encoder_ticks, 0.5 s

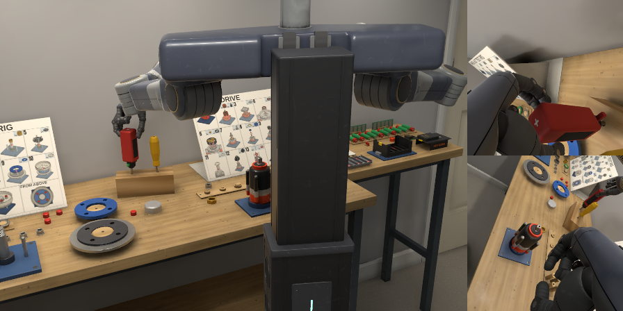R joints 50 82 -70 80 112 -92 -62, 477 -190 306, -1 -1 -100, -9 100 0, 7, tips 18 31 106, 18 63 108, 6 44 74, -10 40 66, -21 39 59. L joints 27 80 -77 37 32 -96 64, 623 421 212, -34 16 -93, -43 -90 0, 51, tips 15 -14 124, 23 -82 126, 6 -78 125, -10 -40 66, -22 -39 60. Torso joints 668. Base. Camera -1024 219 743, 93 -8 -36, -9 -100 -2
2614,2978,1250,2962,3321,998,1347,7,18,31,106,18,63,108,6,44,74,-10,40,66,-21,39,59,2351,2955,1168,2467,2414,956,2778,51,15,-14,124,23,-82,126,6,-78,125,-10,-40,66,-22,-39,60,668,0,0,2048

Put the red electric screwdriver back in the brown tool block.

2614,2978,1250,2962,3321,998,1347,7,18,30,107,18,62,108,6,43,74,-10,40,66,-21,39,59,2351,2955,1168,2467,2414,956,2778,37,15,-22,124,23,-71,126,6,-77,125,-10,-40,66,-21,-40,59,668,0,0,2048
